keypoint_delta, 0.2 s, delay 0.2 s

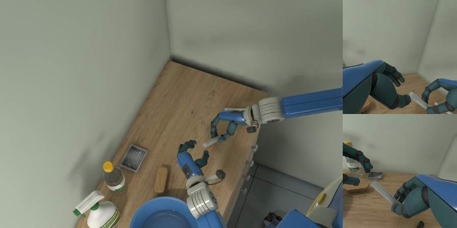R 70 1345 648, -41 82 -41, -71 0 71, 10, tips 15 35 124, 23 60 125, 6 61 125. L 1 1285 577, 38 56 73, 83 14 -54, 33, tips 15 -23 124, 24 -71 126, 6 -70 125. Base. Camera 2247, -6 87 48, 100 7 0

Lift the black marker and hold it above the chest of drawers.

R500500500493500508507500493t501511496i500495499m500495498 L529527529497501501496499500t500500500i500501500m500500500
